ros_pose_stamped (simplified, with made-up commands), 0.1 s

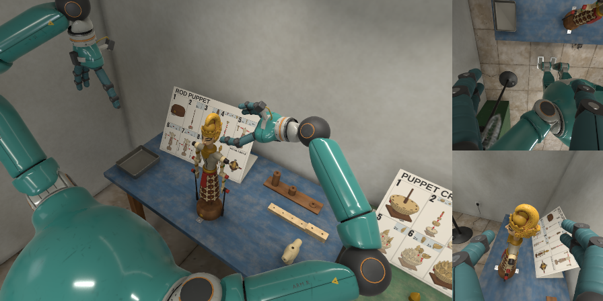R 482 -21 464, 2 92 -38, 95 11 31, 97, tips 0 -58 146, 12 57 147, -12 57 147. L 301 320 510, 0 0 -100, 0 -100 0, 126, tips 0 75 145, 12 -74 147, -12 -74 147. Base. Camera -80 -380 991, 60 41 -69, 60 -80 4
right_pose: {position: {x: 0.4818, y: -0.0213, z: 0.4644}, orientation: {x: -0.488, y: -0.674, z: -0.456, w: 0.316}}
right_gripper: {position: 0.0975}
right_thumb: {thumb_x: 0.0000, thumb_y: -0.0579, thumb_z: 0.1457}
right_index: {index_x: 0.0115, index_y: 0.0567, index_z: 0.1468}
right_middle: {middle_x: -0.0115, middle_y: 0.0567, middle_z: 0.1468}
left_pose: {position: {x: 0.3009, y: 0.3201, z: 0.5097}, orientation: {x: 1.000, y: 0.000, z: 0.000, w: 0.000}}
left_gripper: {position: 0.1261}
left_thumb: {thumb_x: 0.0000, thumb_y: 0.0752, thumb_z: 0.1454}
left_index: {index_x: 0.0115, index_y: -0.0741, index_z: 0.1465}
left_middle: {middle_x: -0.0115, middle_y: -0.0741, middle_z: 0.1465}
base: {forward: 0.0000, left: 0.0000, turn_left: 0.000}

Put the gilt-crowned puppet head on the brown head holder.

right_pose: {position: {x: 0.4852, y: -0.0219, z: 0.4482}, orientation: {x: -0.516, y: -0.624, z: -0.455, w: 0.371}}
right_gripper: {position: 0.0985}
right_thumb: {thumb_x: 0.0000, thumb_y: -0.0586, thumb_z: 0.1457}
right_index: {index_x: 0.0115, index_y: 0.0573, index_z: 0.1464}
right_middle: {middle_x: -0.0115, middle_y: 0.0573, middle_z: 0.1464}
left_pose: {position: {x: 0.3010, y: 0.3202, z: 0.5097}, orientation: {x: 1.000, y: 0.000, z: 0.000, w: 0.000}}
base: {forward: 0.0000, left: -0.0001, turn_left: 0.000}
